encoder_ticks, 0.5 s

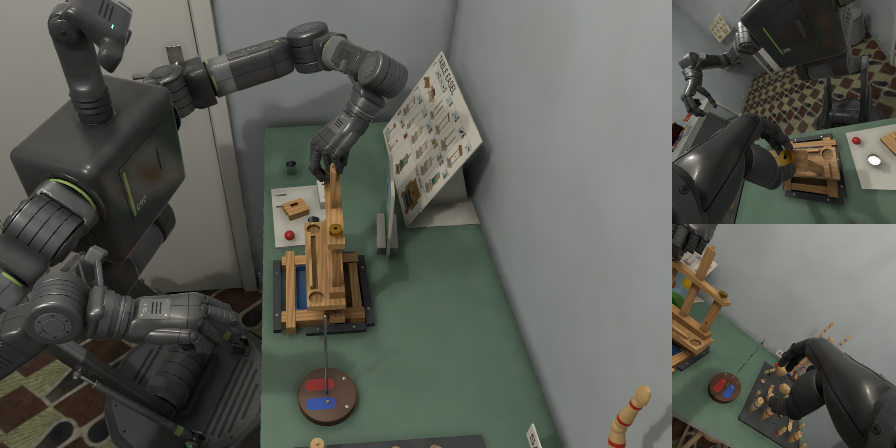R joints 146 104 -114 136 -90 57 -167, 372 -313 311, 38 18 -91, 82 38 42, 46, tips 15 16 124, 24 77 125, 6 77 125, -10 40 66, -21 39 59. L joints 104 37 -83 84 135 -98 -77, 421 129 293, 0 0 -100, 69 73 0, 16, tips 14 -29 124, 24 -60 125, 5 -61 124, -10 -43 56, -22 -42 51. Torso joints 275. Base. Camera 680 -717 1021, -20 68 -71, 96 28 0
3714,3236,751,3591,1022,2699,144,46,15,16,124,24,77,125,6,77,125,-10,40,66,-21,39,59,3234,2464,1104,2999,3583,930,1170,16,14,-29,124,24,-60,125,5,-61,124,-10,-43,56,-22,-42,51,275,0,0,2048

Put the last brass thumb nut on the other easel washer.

3715,3235,754,3590,1025,2701,144,46,15,16,124,24,77,125,6,77,125,-10,40,66,-21,39,59,3386,2284,844,2887,3648,721,568,2,13,-43,121,23,-55,123,5,-53,121,-10,-43,55,-22,-42,50,274,0,0,2048
